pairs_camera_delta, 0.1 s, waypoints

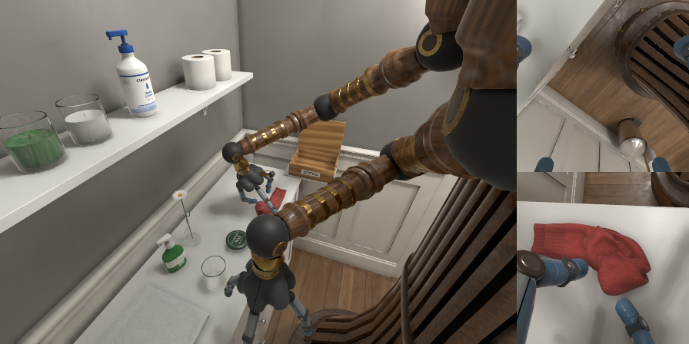R 12 106 1103, 38 63 67, -80 59 -9, 52, tips 0 -36 179, 146 0 157, 0 36 178, -146 0 157. L 19 352 621, 1 82 57, 42 -52 74, 195, tips 0 110 179, 110 0 179, 0 -110 179, -110 0 179. Base. Camera 789, -1 -82 -58

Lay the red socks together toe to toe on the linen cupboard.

R: position x=-1 y=+0 z=+0 rotation rx=-0.1 ry=+0.3 rz=+0.9 grip=-1 thumb thumb_x=+0 thumb_y=+1 thumb_z=+0 index index_x=+0 index_y=+0 index_z=+0 middle middle_x=+0 middle_y=+0 middle_z=+0 ring ring_x=+0 ring_y=+0 ring_z=+0 | L: position x=-1 y=+0 z=+0 rotation rx=+0.1 ry=+0.0 rz=+0.0 | base forward=+0 left=+0 turn_left=+0.0
